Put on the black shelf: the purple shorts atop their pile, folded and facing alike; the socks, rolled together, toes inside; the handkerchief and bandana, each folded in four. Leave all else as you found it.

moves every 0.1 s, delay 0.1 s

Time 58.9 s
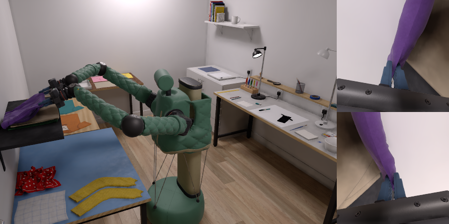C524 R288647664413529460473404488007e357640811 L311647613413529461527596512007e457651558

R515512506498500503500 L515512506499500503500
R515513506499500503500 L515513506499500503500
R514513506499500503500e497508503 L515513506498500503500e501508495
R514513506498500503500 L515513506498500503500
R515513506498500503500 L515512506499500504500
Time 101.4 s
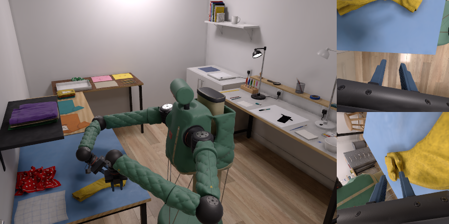C524 R415750587573568498432573502029e368722714 L433733533496599517597499525031e544702466

R499492501500500506500
R500494501500500505500
R500496501
hold
hold
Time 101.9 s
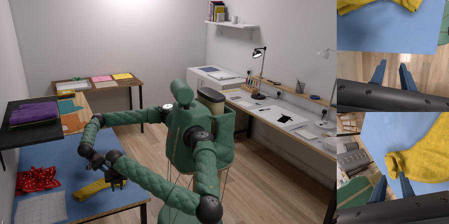C524 R414747587567574498426567502029e367717714 L433733533496599517597499525031e544702466

hold
R502497501500500503505
R504496501500500507513
R506495501500500510500e498483495
R507495501500499512509e498479494 Le497499499
R507495501500499514500e499481491
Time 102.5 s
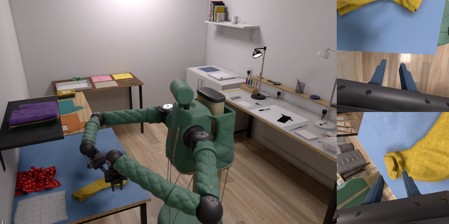C524 R415747587561580498421561502042e366712713 L433733533496599517597500525031e544703466

R508495501500500514509
R508499501501500514500
R508499501501500514506
R508500501500500514500
R508501501500500514506
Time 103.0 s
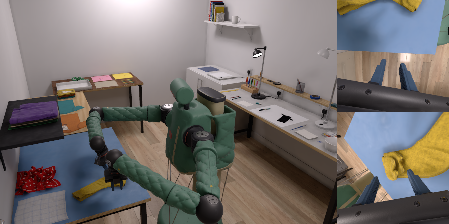C524 R419746587538592500408538502065e366701709 L433733532496599517597499525031e544701466

R509503501500500514500
R509504501500500514506
R508506501500500514500e502484484
R508508501500500513503
R507507501500500511500
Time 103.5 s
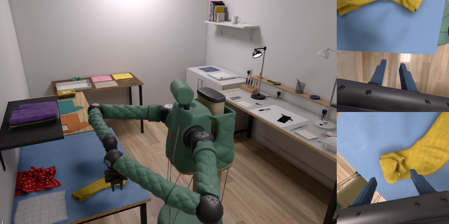C524 R424748587513599500401513502077e367691703 L433733533496599517597499525031e544701466

R506505501500500508500
R503502501500500504500
hold
hold
R503502502500500502497
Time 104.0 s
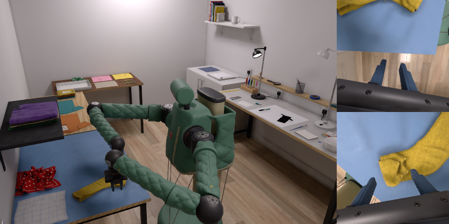C524 R426751587501600500400501502080e367688699 L433733533496599517597499525031e544701466

R505506503500500503491
R505512503500500504500
R505516503500500505497
R504519503500500504500
R503519502500500503500
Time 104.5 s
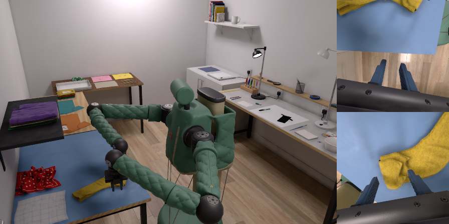C524 R428756588495600500400495502068e368689696 L433733532496599517597500525031e544701466

R501516501
R501510501500500501492
R499504501500500500500
R498501501500500498494
R497499501
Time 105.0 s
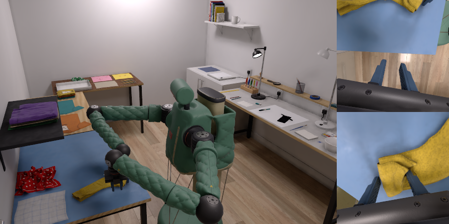C524 R428764588492600500400492502060e367692694 L433733533496599517597499525031e544701466

R497498501500500497496e499503504
R497498501500500495500
R498498501499500494497
R498497501499500490500
R498496502500500487497
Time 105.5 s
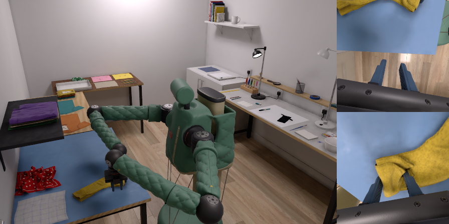C524 R426763588499600500400499502047e367694698 L433733533496599517597500525031e544701466

R498497502500500485500
R499496501499500484500
R499495501499500484500
R499495501499500484497
R498496501499500484500
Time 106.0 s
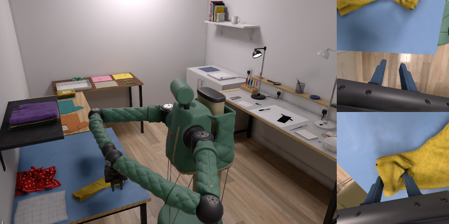C524 R425762588526596500404526502044e366704706 L433733533496599517597500525031e544701466

R498496501499500484500e501521508
R498496501500500484500
R497496501500500484497
R497496501499500484500
R497496501499500483500
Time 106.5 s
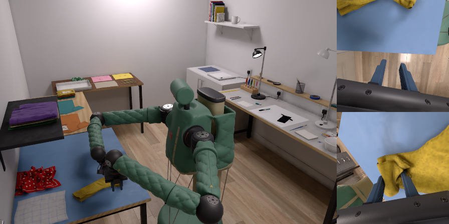C524 R424760588554584499416554502038e367714712 L433733532496599517597500525031e544701466

R497497501500500483500
R498496501500500484500
R498497501499500485500
R498497501499500487500e504520499
R499498502500500492500
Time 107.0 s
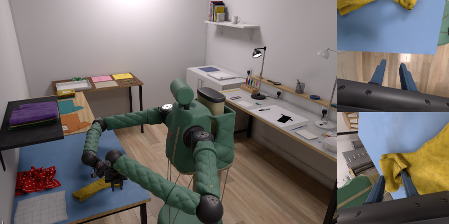C524 R422758588576564498436576501038e368727715 L433733532496599517597500525031e544701466

R500498501500500497500
R501499501
hold
hold
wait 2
R501496501500500503500
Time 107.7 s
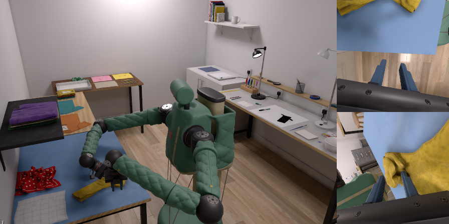C524 R421758588581559498441581501038e369730715 L433733533496599517597500525031e544701466

R501493501500500506503
R501490501500500510500
R502489501500500512500
R502489501501500513500e496476493
R503491501501500514500e496474494
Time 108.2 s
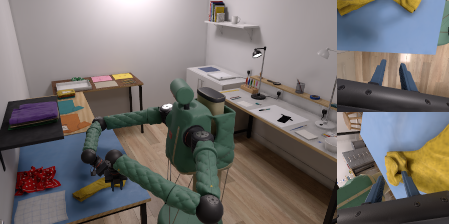C524 R422755588573568498432573501041e368723714 L433733533496599517597499525031e544701466

R504493501500500514500
R505495501500500514500
R506495501500500514500
R507495501500500514500
R509496501500500513500
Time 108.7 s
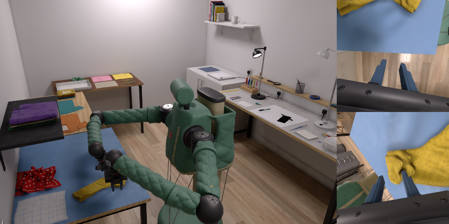C524 R424752588553585499415553502041e366710712 L433733533496599517597499525031e544701466

R509497501500500513503
R508497501501500514500
R507498501501500513500
R507499501500500513500e501481486
R506500501500500513500e501481487
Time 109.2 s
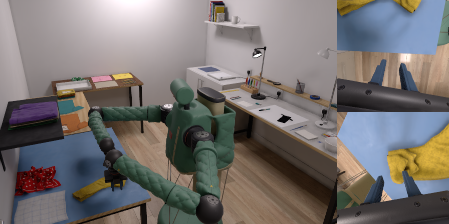C524 R428751588530595500405530502044e366699706 L433733533496599517597499525031e544701466

R506502501500500514500e502484483
R506505501500500514500e502487483
R505506501500500513500e503486482
R504507501501500513500
R503506501501500511500
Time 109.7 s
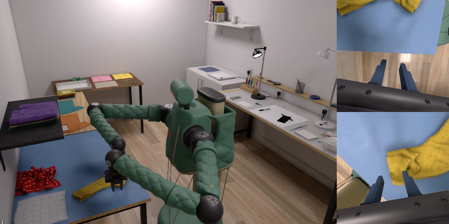C524 R431753588506600500400506502044e367688698 L433733533496599517597499525031e544701466

R502504501500500508500
R502502501
hold
hold
hold
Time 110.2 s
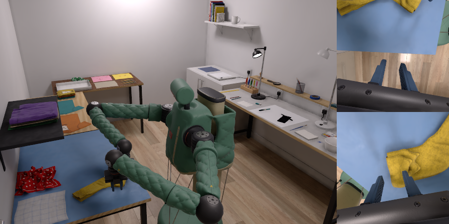C524 R432756588494600500400494502044e368685693 L433733533496599517597499525031e544701466

R500502500
R500506500500500501500
R500511500
R500513499500500501500
R499511499
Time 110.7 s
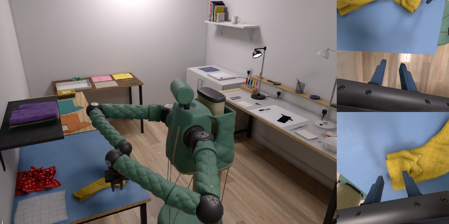C524 R431760587493600501400493502044e368686692 L433733532496599517597500525031e544701466

R500507500500500501500
R500503501
hold
R501499500
R501499500
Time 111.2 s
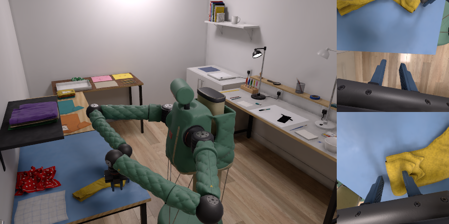C524 R431763587492600501400492502044e368689691 L433733533496599517597500525031e544701466

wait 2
R500499501
R500500501
R500502501
R500502501
R501501501
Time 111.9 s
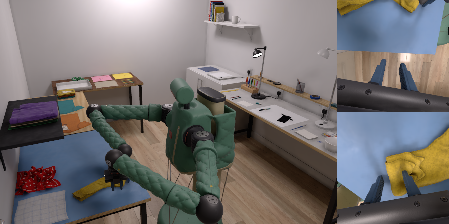C524 R431764587492600501400492502044e368689691 L433733533496599517597500525031e544701466

R501501501
R500501501500500500488
hold
hold
hold
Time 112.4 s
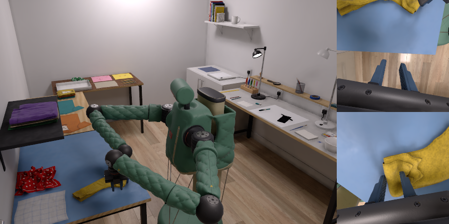C524 R431764587491600501400491502032e368689691 L433733533496599517597500525031e544701466

R501501502499500500489
hold
R501501502500500499497
hold
R502502501500500499492
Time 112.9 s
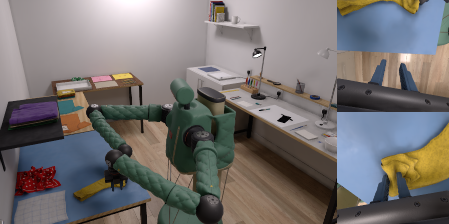C524 R431764587491600500400491502019e368689691 L433733533496599517597500525031e544701466

hold
hold
hold
R501502501500500500494
R501501501500500500494
hold
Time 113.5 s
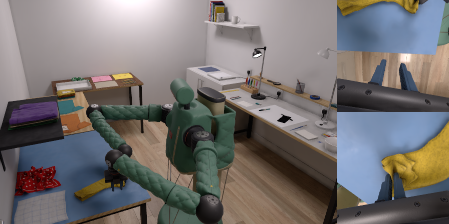C524 R431764587491600500400491503006e368689691 L433733533496599517597500525031e544701466

R501502502
hold
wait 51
R501498501500500497500
R501494501500500494500
R500490502500500491500
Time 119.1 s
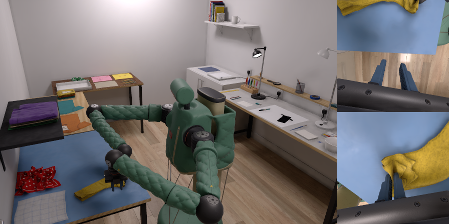C524 R431763587493600500400493502006e368689692 L433733532496599517597500525031e544701466

R498486502500500490500
R497485502500500489500
R497486501500500489500
R496487501500500489500
R495488501500500488500
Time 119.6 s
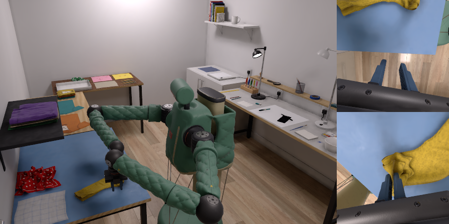C524 R429757587512599500401512502006e367693699 L433733533496599517597500525031e544701466

R495489501499500488500
R494490501499500489500
R493492501499500489500
R493495502500500489500
R493497502500500489490
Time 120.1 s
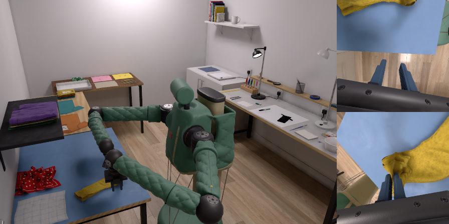C524 R426752587533594500406533502006e366700706 L433733533496599517597500525031e544701466

R493499501500500489500
R492499501499500489500e501516504
R491498501499500489500 Le496504500
R491499502499500489500
R491501502500500488500
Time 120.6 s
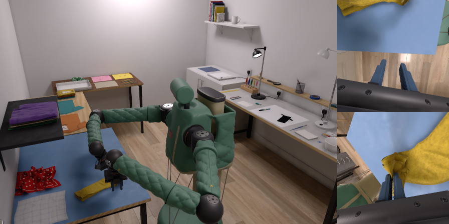C524 R421752587552586499414552502006e366708710 L433733533496599517597500525031e544701466

R490498501500501488500
R491500501500500489500e501515501
R491503501499500490500
R490504501499500489500
R490506502500500488500
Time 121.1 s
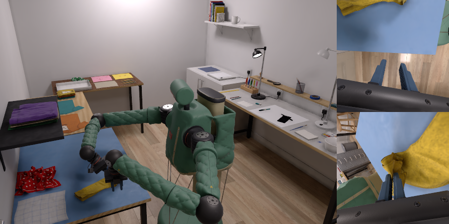C524 R416753587568573499427568502005e367716713 L433733532496599517597500525031e544702466

R490508502500500489500
R492507502500500492500
R494504501500500494500
R497502501
R500500501
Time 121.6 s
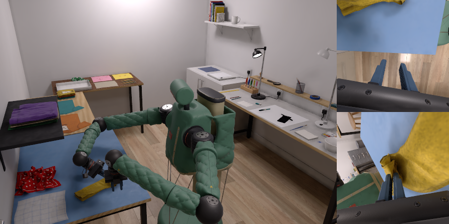C524 R411757587579561499439579502005e368726714 L433733533496599517597500525031e544702466

hold
hold
R500499501499500499500
hold
hold
R501498501
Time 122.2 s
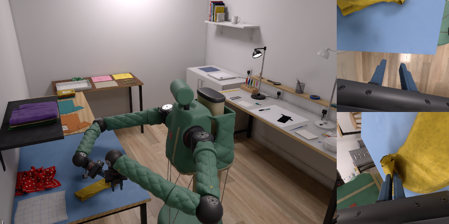C524 R411757587579561499439579501005e368727715 L433733533496599517597499525031e544702466

hold
R498500501500500497500
R494502501500500495500
R493504502500500495500
R496502502500500497510
R498500501500500498507
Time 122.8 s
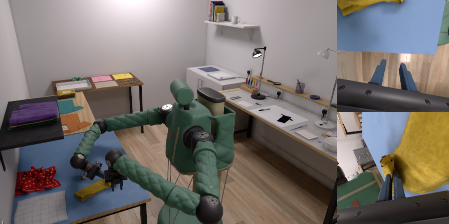C524 R409758588583556499444583502005e369729715 L432733533496599517597499525031e544702466

R499498501500500499514
R500497501
R500496501500500500507
R500497501
R499497501
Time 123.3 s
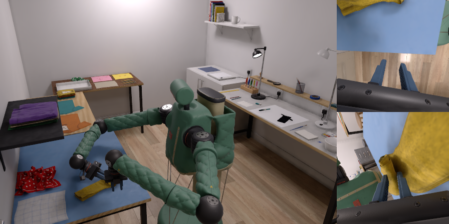C524 R408758587584555499445584502021e369730715 L433733533496599517597500525031e544702466

R494495501500500501500
R487491501500500502504e499493495
R484486503500500504500e498487497
R485483506500500507508e497482499
R489483509500500510500
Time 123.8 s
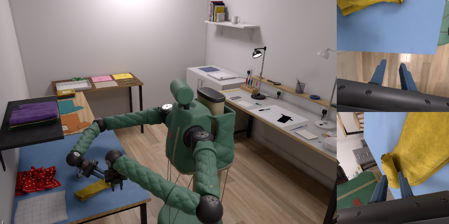C524 R402754588581559499441581502033e368726714 L433733533496599517597499525031e544702466

R494484510500500512508
R496485510500500513500
R498487510500500513509
R497489511500500513500
R496491512500500512508
